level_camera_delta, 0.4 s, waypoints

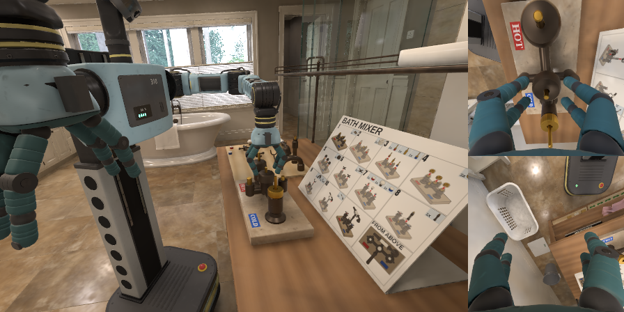R -187 113 212, 0 100 0, 29 0 96, 112, tips 19 -66 131, 19 66 131, -19 66 131, -19 -66 131. L 80 275 594, -1 100 -1, 100 1 3, 50, tips 19 34 131, 19 -33 131, -19 -33 131, -19 33 131. Base. Camera 416, -2 36 93, 100 7 0

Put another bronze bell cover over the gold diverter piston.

R500500501500500500500 L491485651500459500501t500500500i500499500m500500500r500501500 B500500500
